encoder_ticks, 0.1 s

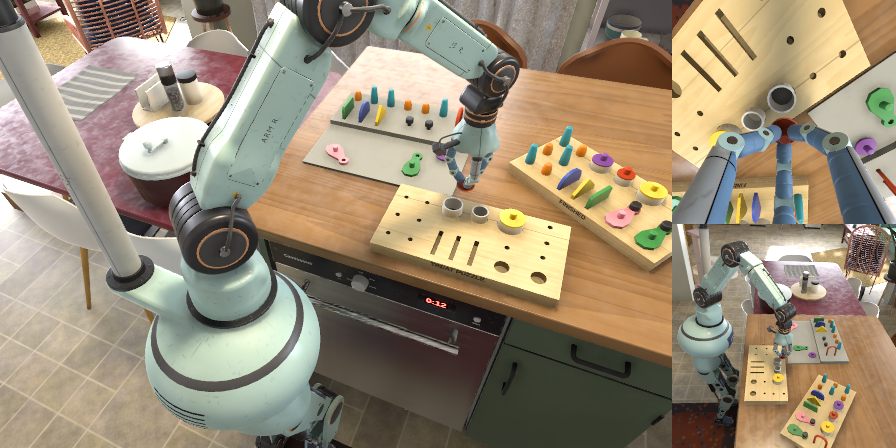R joints 37 29 96 4 52 -63, 421 -309 1030, 0 1 -100, 91 41 1, 10, tips 0 -12 146, 12 7 146, -11 7 146. Torso joints 321. Base. Camera -344 -430 1690, 59 35 -73, 45 -89 -6
2465,2380,3139,2088,2639,1329,10,0,-12,146,12,7,146,-11,7,146,321,0,0,2048

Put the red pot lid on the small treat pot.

2508,2401,3125,2082,2634,1314,0,0,-8,145,6,4,144,-5,3,143,321,0,0,2048
